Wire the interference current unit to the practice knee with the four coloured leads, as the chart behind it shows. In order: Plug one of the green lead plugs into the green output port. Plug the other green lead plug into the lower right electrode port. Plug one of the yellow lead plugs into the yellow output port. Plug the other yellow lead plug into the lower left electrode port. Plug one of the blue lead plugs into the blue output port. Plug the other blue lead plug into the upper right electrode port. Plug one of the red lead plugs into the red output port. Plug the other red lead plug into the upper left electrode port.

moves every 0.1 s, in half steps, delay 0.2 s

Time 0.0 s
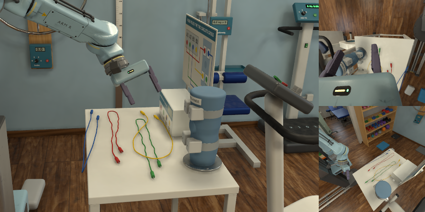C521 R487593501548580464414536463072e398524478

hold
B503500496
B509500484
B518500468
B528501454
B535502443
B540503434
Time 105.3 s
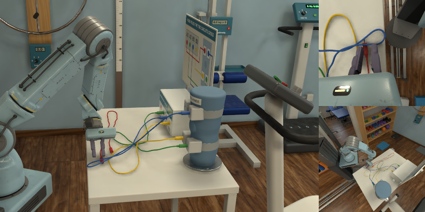C521 R452664552520569430404500473020e452560548

R505518497491502498500
R504514495
R500508497
hold
R498504499502498501480
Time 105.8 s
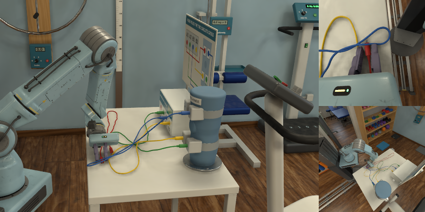C521 R454667552520560422403500475020e454566553

hold
hold
hold
hold
hold
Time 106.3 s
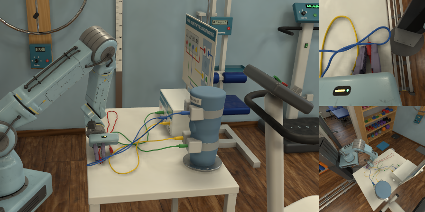C521 R454667552521560423403500475011e454566553

hold
hold
hold
R498502506
R496496515
R493486528500492500500
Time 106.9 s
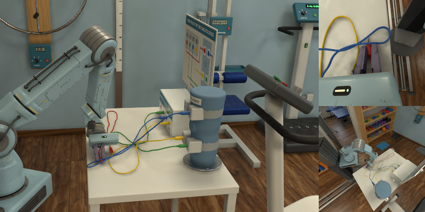C521 R454667552520560423403500475011e454566553

R491474539500484500500
R493462551500476500500
R495454557500470500500
R503450567500468500500e455470515
R515452574500466500500e462476513
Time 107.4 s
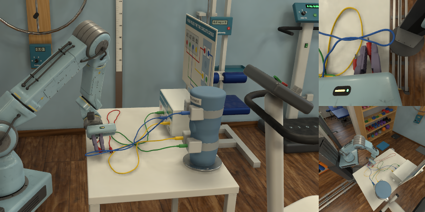C521 R452659564533560427409500459011e445560558

R529458582500466500500
R537464591500466500500
R544474595500466500500
R546480596501466498500e486510527
R545488598501466498500e493520528
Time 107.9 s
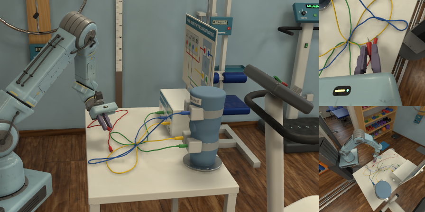C521 R460648587554560441426499432011e436556563

R547494602500466500500e495526532
R544500602500466500500e497530533
R545502603501466498500e499532533
R545504603501466498500e502534532
R545506600502466501500e505536529
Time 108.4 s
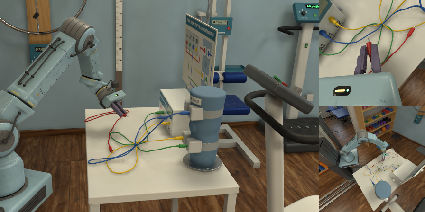C521 R472646614570560461451500413011e434563572

R544508602502464501500e507542529
R545512600501464498500e509546530
R544518602501466498500e509552530
R544522599502466501500e512558530
R545524588502464501500e517554521
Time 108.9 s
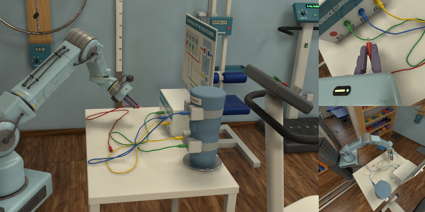C521 R483648642579560484481500402011e435575581

R548524574501464498500e524550512
R553524553503466500500
R552524531502470501500
R540518514502478501500
R525514507502484501500
